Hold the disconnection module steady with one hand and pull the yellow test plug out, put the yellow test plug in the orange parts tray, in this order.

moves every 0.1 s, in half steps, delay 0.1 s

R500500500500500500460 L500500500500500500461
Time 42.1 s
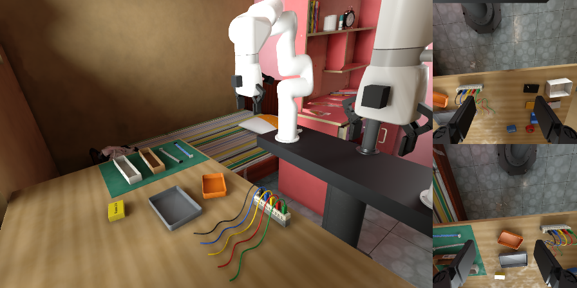C524 R521560440500600500548500412089e572490534 L576559352500600500548500412089e683497355

R504504493499500502460 L494504498504494499500
R512510480496500505460 L485512496511486497500
R521518464495498509460 L473522492521476493500
R526522451492498512460 L463530492529466494500
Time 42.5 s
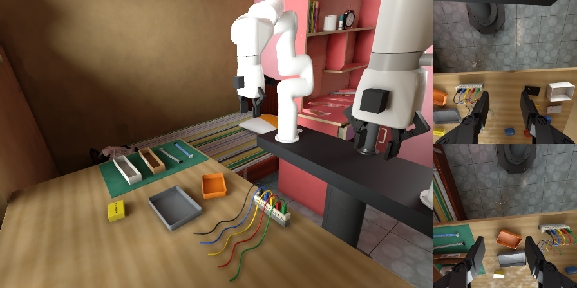C524 R522562438498600499548500412055e572489534 L574560352501600505553504416050e681496356

R531530440492498514470 L455536489536458491500
R533534435489496516500 L451542488540454491500
R531532436489496516500 L453542491538456492500
R528530444489498516500 L457540492535458493500e422490534
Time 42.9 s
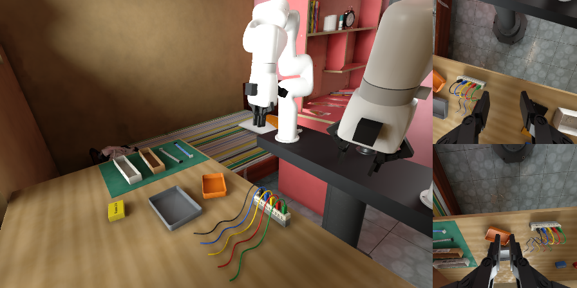C524 R529569424486599492550499413014e574489528 L564569350503594534579519441050e661491363

R525528447492498514500 L460532493530462496500e449506488
R525532441491498516500 L457536492533458495500e479524428
R527534433489498518500 L455548491538454492500e490538395
R526540430489496518500 L454558500542452491500e489544401
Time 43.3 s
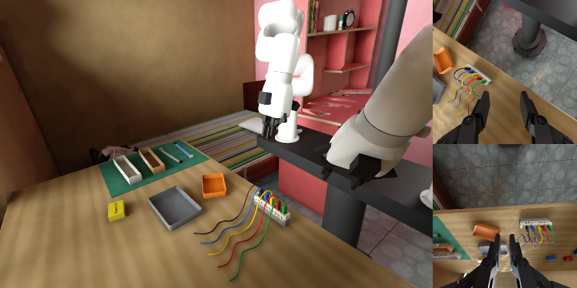C524 R535575411476596485551500414014e577489519 L555577348494584555593525472050e654495352

R522542431489496518500 L457558506542452491500e492544419
R520542429489496518500 L459558505540450491500e494542432
R518542428487496517500 L462558508540450491500e499542439
R507544431487498517500 L466560511542452491500e501542446
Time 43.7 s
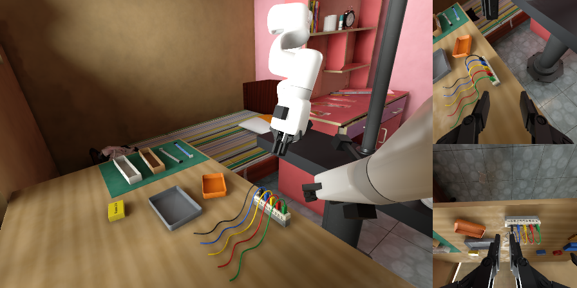C524 R539583399466592479553500415014e580491510 L547587349480568570598521508050e652502340

R502546434489498518500 L469560514540452493500
R497546439489498518500 L473558515538454492500
R492542448489498516500 L481550515533460493500
R486532461492498512500 L488540511524468494500
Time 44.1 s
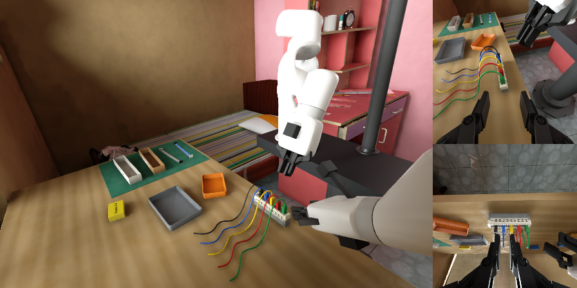C524 R539592386456585472554500416014e585495496 L541598351460550577590507542050e652511330

R487522471495498509500 L492528512518476497500
R492510485 L495514511509488498500
hold
L501502498500498500500
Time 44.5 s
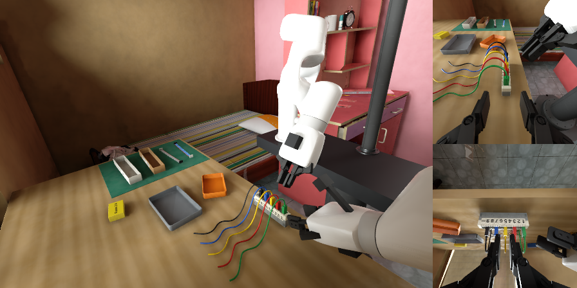C524 R538596381452582469555501416014e587499488 L540603353451543576584500555050e654516325

hold
L500500500
R500500500
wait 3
R499508498 L491514518500502500494
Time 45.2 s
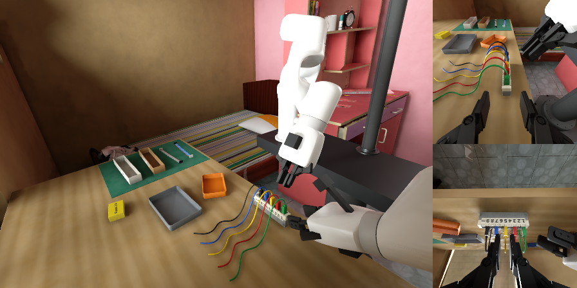C524 R537596381452582469555500416014e587499488 L540604353450542576583500555050e654516324

R495518496 L482526534e474516490
R495524496500502500500 L476534547e466522488
R495522496 L473530542500500500492e467522491
R498520493 L472528546e467524491
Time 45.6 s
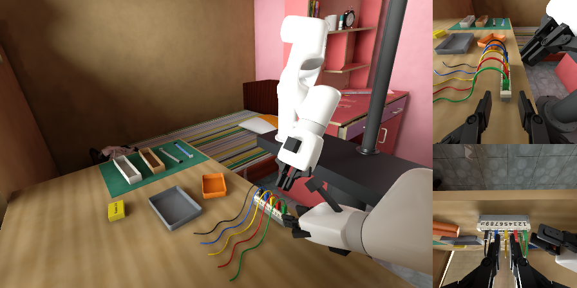C524 R537600380452582469554500416014e588501486 L536609359451542576584500554041e648520322

R495522496500502500500 L473524542e469522493
R497512497 L485516529
hold
hold
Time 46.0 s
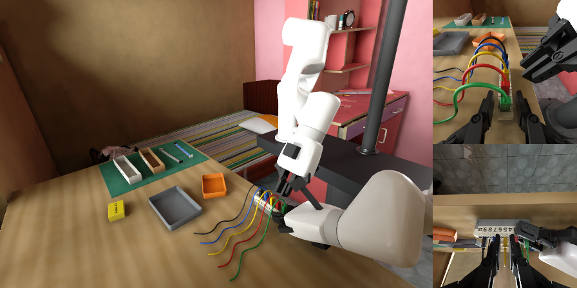C524 R536603379452582470553500415014e588503483 L532613366451542576584500554036e644524321

L499500502500502500464
L500500500
hold
hold
